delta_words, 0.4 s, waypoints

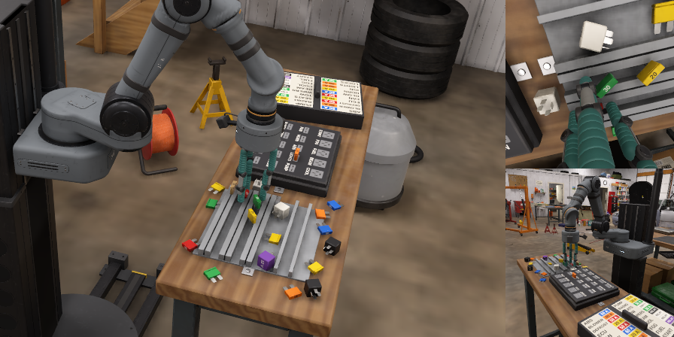R 91 894 1243, -1 100 0, 28 0 -96, 45. Base. Camera 927, 6 55 83, 99 -11 0

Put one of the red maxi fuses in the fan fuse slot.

R down 3 tipaway 0 B500500500
